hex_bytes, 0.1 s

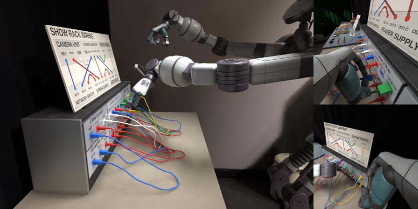R 15 1 1413, 11 88 -46, -97 -1 -25, 21, tips 24 29 133, 25 87 135, 8 54 93. L -138 296 1026, -47 88 -2, 6 6 100, 2, tips 24 -41 133, 29 -70 136, 9 -56 78. Base. Camera 1275, 0 26 97, 100 1 0

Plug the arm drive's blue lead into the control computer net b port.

800800800800800800D2B8008008008008008008008008008117F381280D7FF7E6FFF800800800800800800800800800800800800
